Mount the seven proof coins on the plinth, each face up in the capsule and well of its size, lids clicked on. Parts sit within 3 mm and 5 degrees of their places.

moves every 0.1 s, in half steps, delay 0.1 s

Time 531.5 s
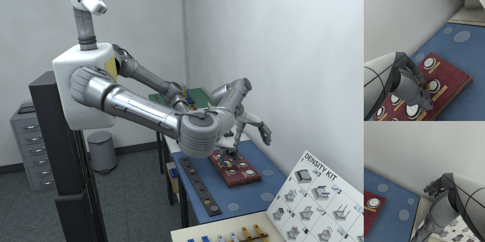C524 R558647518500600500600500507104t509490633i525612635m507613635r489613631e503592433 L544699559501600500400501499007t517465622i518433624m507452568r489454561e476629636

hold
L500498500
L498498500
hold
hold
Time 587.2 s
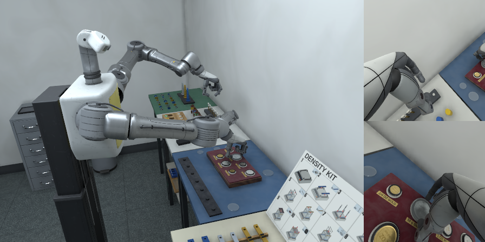C524 R557705588501600499595499531030t515519621i517581622m507548568r489546560e512624501 L532641648500600500400500495014t516471623i518428624m507453580r489456571e428581688

R496504497
R496496497
R496492497
R496490497
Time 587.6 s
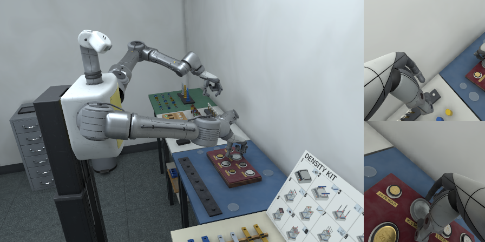C524 R557704588500600499595500531029t514519622i517581623m507548568r489546560e512623500 L532642648500600500400500495014t516471623i518428624m507453580r489456571e428581688

R496490497
hold
hold
hold
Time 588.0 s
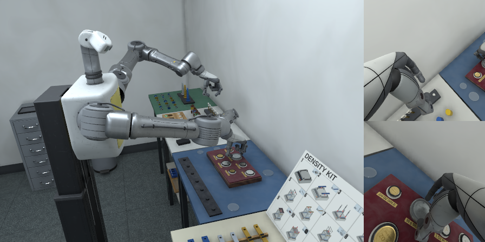C524 R556703588500600499595500532029t515520623i517581624m507548568r489546560e513623500 L532642648500600500400500495014t516471623i518428624m507453580r489456571e427580688

R498502498
R498504498
R498504498
R496502497
